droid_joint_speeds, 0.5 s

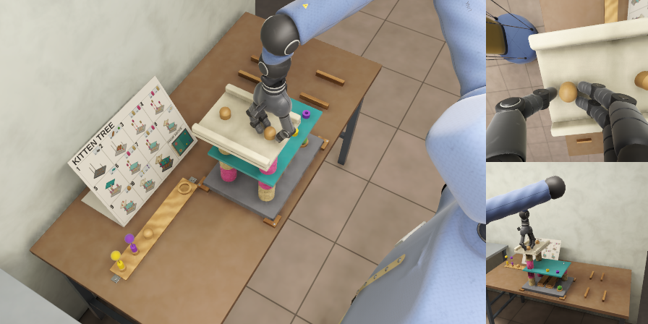R joints 114 45 -116 124 -74 9 169, 628 -229 380, 0 0 -100, 100 -3 0, 35, tips 0 -29 176, 15 29 178, -15 27 177. Torso joints 794. Base. Camera 112 474 1501, 37 -42 -83, -76 -65 -1

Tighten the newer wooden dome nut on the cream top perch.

[0.05, -0.01, -0.07, -0.01, 0.05, 0.02, -1.26, 0.75, 0.000, 0.000, 0.000, 0.000, 0.000, 0.000, 0.000, 0.000, 0.000, -0.002, 0.000, 0.000, 0.000]
